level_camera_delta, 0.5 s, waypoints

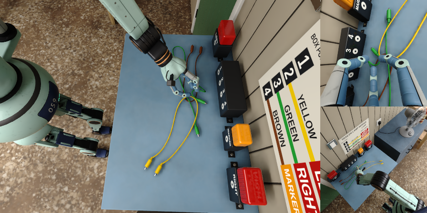R 121 572 312, 66 65 -36, -59 76 29, 26, tips 0 -21 147, 18 10 147, -18 10 146. Base. Camera 628, 0 92 39, 100 0 0

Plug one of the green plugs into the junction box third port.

R505507502500501497501t500500500i500500500m500500500
